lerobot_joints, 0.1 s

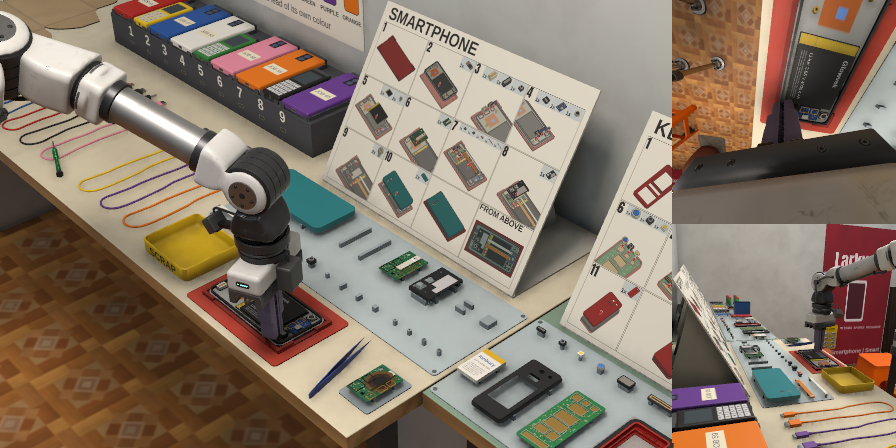R joints -37 104 106 120 86 69 0, 632 -143 24, 0 0 -100, 99 16 0, 4. Torso joints 619. Camera -232 -897 949, 67 49 -56, 57 -82 -5
{"j1.pos": -37.0, "j2.pos": 103.7, "j3.pos": 106.4, "j4.pos": 120.4, "j5.pos": 86.2, "j6.pos": 68.9, "j7.pos": 0.3, "grip.pos": 3, "t1.pos": 619.4}

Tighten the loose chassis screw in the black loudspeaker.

{"j1.pos": -36.7, "j2.pos": 103.8, "j3.pos": 106.7, "j4.pos": 120.3, "j5.pos": 86.4, "j6.pos": 69.1, "j7.pos": 0.1, "grip.pos": 8, "t1.pos": 619.2}
